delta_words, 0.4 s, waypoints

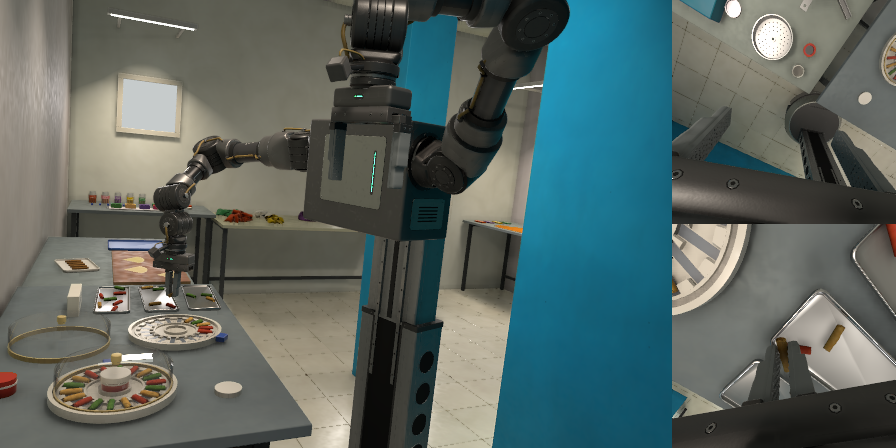R -453 449 1531, 0 100 0, -98 0 20, 11. L 41 23 740, 0 100 0, -66 0 75, 110. Base. Camera 509, 1 13 99, 100 -9 0

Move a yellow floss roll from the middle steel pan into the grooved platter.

R right 39 down 2 near 81 ccw 12 close 1 L right 0 B500500501
